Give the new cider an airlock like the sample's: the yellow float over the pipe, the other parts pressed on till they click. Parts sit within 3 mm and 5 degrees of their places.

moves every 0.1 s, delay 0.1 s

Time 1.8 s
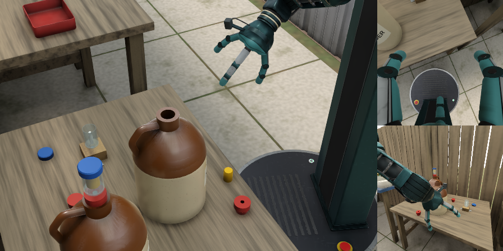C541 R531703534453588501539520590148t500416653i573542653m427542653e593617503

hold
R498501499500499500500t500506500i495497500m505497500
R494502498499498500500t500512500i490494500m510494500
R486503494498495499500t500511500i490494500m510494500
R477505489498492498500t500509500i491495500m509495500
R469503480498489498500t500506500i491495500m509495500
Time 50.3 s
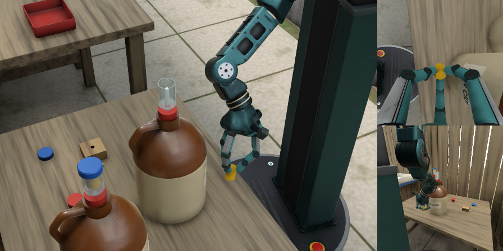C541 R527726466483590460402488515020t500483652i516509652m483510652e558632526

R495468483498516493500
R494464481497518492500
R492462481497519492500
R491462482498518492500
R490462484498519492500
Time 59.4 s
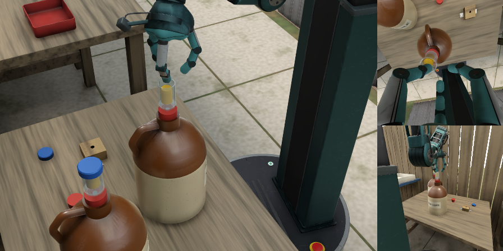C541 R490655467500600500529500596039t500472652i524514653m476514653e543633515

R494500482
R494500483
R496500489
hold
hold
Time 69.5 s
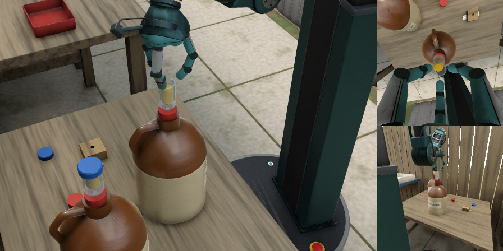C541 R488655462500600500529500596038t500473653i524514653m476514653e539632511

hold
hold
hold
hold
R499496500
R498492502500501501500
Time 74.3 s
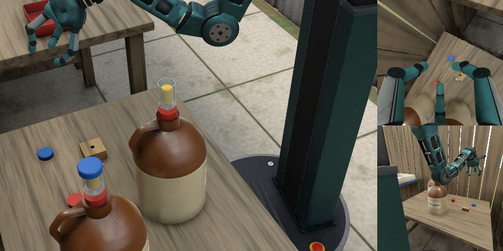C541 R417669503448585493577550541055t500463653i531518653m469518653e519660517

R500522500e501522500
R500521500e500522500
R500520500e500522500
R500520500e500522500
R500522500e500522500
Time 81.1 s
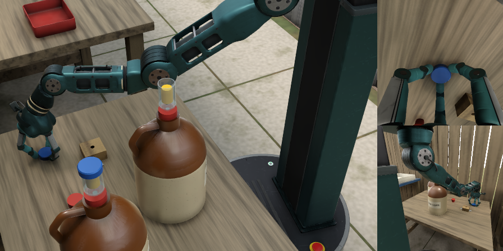C541 R399749501500600501593500536037t500476652i524514652m475514652e481686513

Rt500520491i473485485
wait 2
R500498500
R500493500500500501500
R500483498500499503500
R501474494499498506500
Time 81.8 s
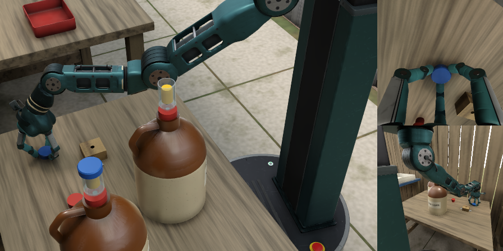C541 R399745501497600500593502537036t500476651i524514652m475514651e482687513

R503465487498496512500
R504460482497494516500
R505458479497493518500
R504457478498493518500
R504457477498493518500
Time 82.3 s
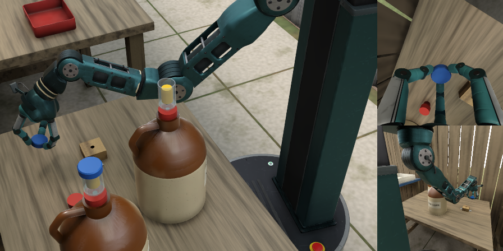C541 R400726492472596495585527545036t500476651i524514652m475514651e493698511

R503457477498493518500
R503461479498494516500
R502467482498494514500t500519491i473486485m527486486
R502476487499495510500i473486485m527486486
R501485492500497506500i473486485m527486486
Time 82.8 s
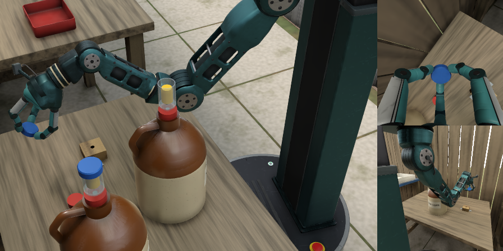C541 R401707482448584488569550553036t500476651i524514652m475514651e498702509

R500493496i473486485m527486486
Ri473486485m527486486
R500500500i473486485m527486486
Ri473486485m527486486
Ri473486485m527486486 B499500500
Ri472486485m527486486 B494500500
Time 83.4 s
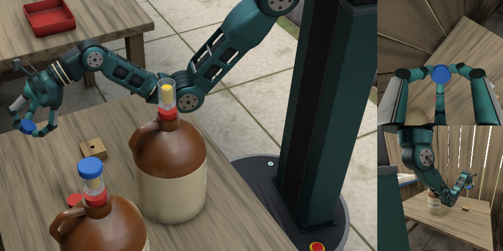C541 R401706481447584488568551553036t500476651i524514652m475514651e498702508

Ri472486485m527486486 B483500500
R501499501i472486485m527486486 B469500502
Ri472487486m527486486 B457499508
Ri472487486m527486486 B447499510
Ri472487486m527486486 B440499508
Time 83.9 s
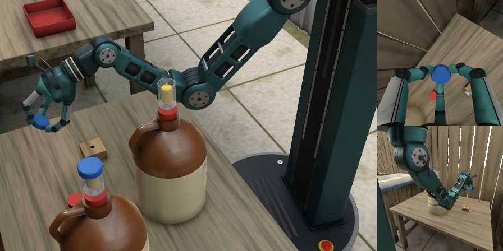C541 R416706487447584488569551552036t500476651i524514652m475514651e513702513

Ri472487485m527486486 B434498506
Ri472487485m528486486 B431498506
Ri472487485m528486486 B432498505
Ri472487485m528486486 B435498502
Ri472487485m528487486 B440498501
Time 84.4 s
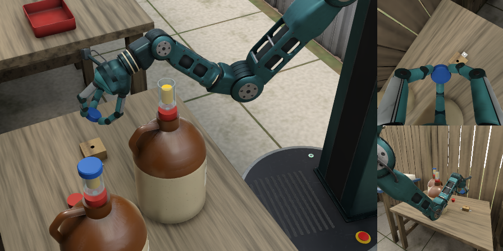C541 R450705494447584488568551553036t500476651i524514652m475514652e546702521

Ri472487485m528487486 B448498500
Ri472487485m528487486 B458498499
Ri472487485m528487486 B470498498
Rt500519492i472487485m528487486 B483499496
Ri472487485m528487486
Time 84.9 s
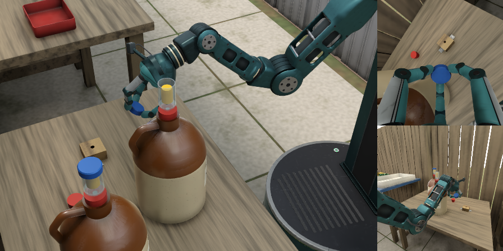C541 R469705499447584487568551553036t500476651i524514652m475514652e566702526

Ri472487485m528487486
Ri472487485m528487486
Ri472487485m528487486
Ri472488485m528487486
Ri472488485m528487486
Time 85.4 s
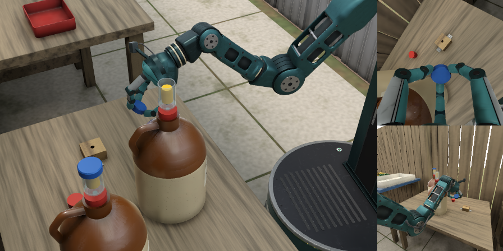C541 R468706500447584488568551553036t500476652i524514652m475514652e565702527

Ri472488485m528487486
Ri472488485m528487486
Ri472488485m528487486
Ri472488485m528487486
Ri471488485m528487486 B500500500
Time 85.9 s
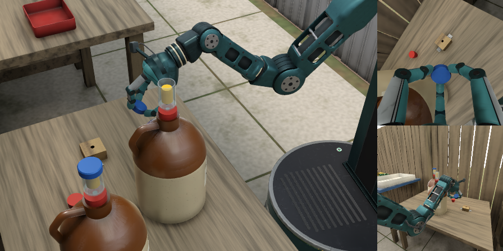C541 R468706500447584488568551553036t500476652i524514652m475514652e565702527

R501496498500499500500i471488485m528487486
R503490496501498500500i471488485m528487486
R506478491502495500500i471488485m528487486
R510468486503492499500i471488485m528487486
R512457481504490499500i471488485m528487486
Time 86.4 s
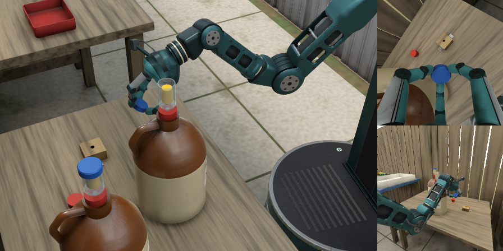C541 R470700497448584487566550557036t500476652i524514652m475514652e562699525

R513452479505490497500i471488485m528487486
R514449478505489495500i471488485m528487486
R514448477505490492500i471488485m528488486
R512448476506491489500i471488485m528488486
R511449475507491487500i471488485m528488486
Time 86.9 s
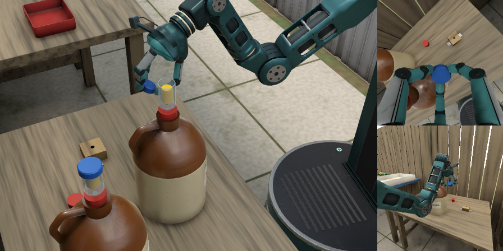C541 R478673485460590486557537573036t500476652i524514652m475514651e548681516

R511450473508492486500i471488485m528488486
R511451471507493485500i471489485m528488486
R512453468507493484500i471489485m528488486
R512456466507493484500i471489485m528488486
R511463467506494486500i471489485m529488486
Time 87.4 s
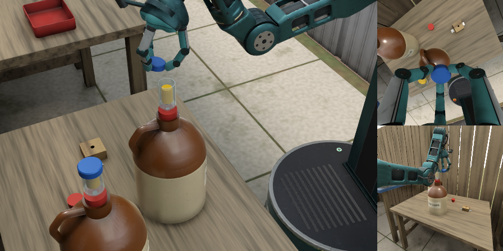C541 R484649470487599495553511584036t500476652i524514652m475514651e539645503

R509472472505496488500i471489485m529488486
R506483481503497492500i471489485m529488486
R504490490501498496500i471489485m529488486
R501496496i471489485m529488486
Ri471489485m529488486
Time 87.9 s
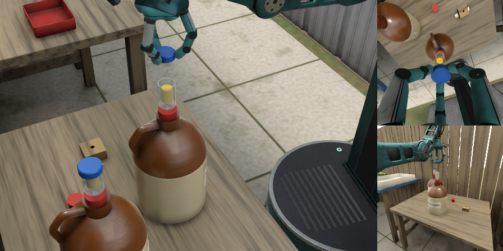C541 R488640461500600500550500587036t500476652i524514652m475514652e541626498

Ri471489485m529488486
R500501500i471489485m529488486
Ri471489485m529488485
Ri471489485m529488485
Ri471489485m529488485
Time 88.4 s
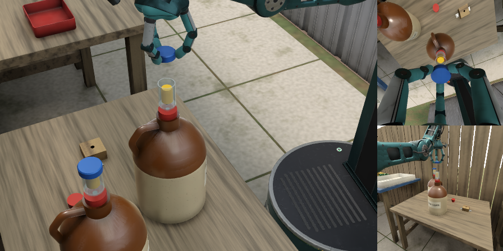C541 R488640461499600500550500587036t500476652i524514652m475514651e541627498

Ri471489485m529488485
Rt500518492i471489485m529488485
R500505500i471489485m529488485
R501510500i471489485m529488485
R500517500i471489485m529488485
R500521500i470489485m529488485
R500526501i470489485m529488485
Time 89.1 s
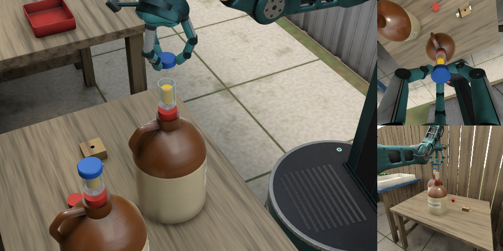C541 R488646461499600500550501587036t500476652i524514652m475514651e541633498

R500527501i470489485m529488485
R500522500i470489485m529488485
R500514500i470489485m529488485
R500508500i470489485m529488485
R500506500i470489485m529488485
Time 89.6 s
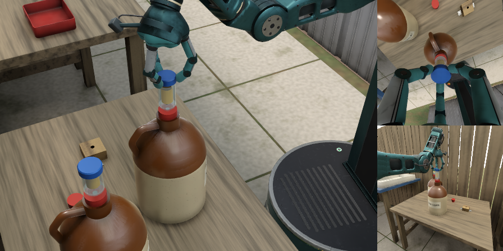C541 R488656461499600500550500587036t500476652i524514652m475514651e541642498

R500505500i470489485m529488485
R500505500i470489484m529488485
R500503500i470489484m529488485
Ri470489485m529488485
Ri470489485m529488485
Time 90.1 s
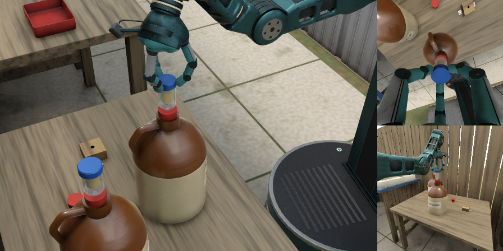C541 R488657461499600500550500587036t500476652i524514652m475514651e541644498

Ri470489485m530488485
Rt500517493i472490486m528489487
R500501500t500516494i473491487m526490488
R500503500t500512495i479491491m521492491
Rt500505498i491497497m508497497
Rt500500499i501500500m500500501
Rt500499500m499500500
Rt500499500i501501500m499501500
